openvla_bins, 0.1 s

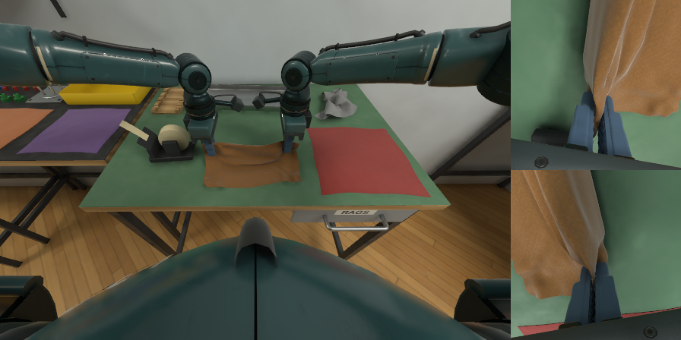R 91 -66 530, 0 65 76, 0 -76 65, 3. L -124 -57 522, 0 64 77, -1 77 -64, 7. Base. Head 0 50. Camera 1226, 0 -64 -77

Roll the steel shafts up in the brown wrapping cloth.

128 128 128 128 128 128 0 128 128 128 128 128 128 15 128 128 128 128 128
